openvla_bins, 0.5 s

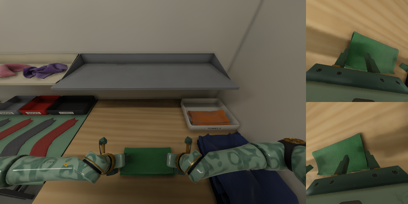R 91 282 509, -21 39 90, 97 22 13, 50. L -149 282 507, 20 38 90, 96 -24 -12, 50. Base. Head 0 40. Camera 610, 0 -77 -64

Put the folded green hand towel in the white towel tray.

128 127 135 139 111 105 116 128 127 136 137 144 152 116 128 128 128 128 128
